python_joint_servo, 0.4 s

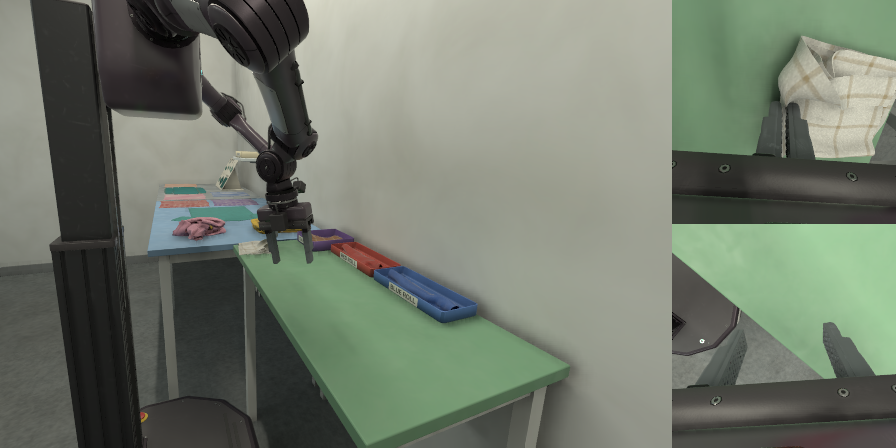R joints 45 66 -90 124 -52 -44 82, 302 -221 127, 17 0 -98, 76 -64 13, 70. L joints 59 48 -104 82 -54 -12 32, 385 287 29, -11 0 -99, -99 -1 11, 4. Torso joints 871. Base. Camera 74 -933 365, 41 89 -21, 91 -42 3
right.servo_j([0.787, 1.152, -1.578, 2.164, -0.911, -0.771, 1.431])
right.gripper.move(0.070)
left.servo_j([1.022, 0.841, -1.823, 1.427, -0.949, -0.208, 0.565])
left.gripper.move(0.004)
torso.move(0.871)
base.move(0.000, 0.000, 0.000)

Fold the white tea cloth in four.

right.servo_j([0.787, 1.152, -1.578, 2.165, -0.910, -0.772, 1.431])
left.servo_j([1.046, 0.757, -1.802, 1.282, -0.985, -0.149, 0.523])
left.gripper.move(0.000)
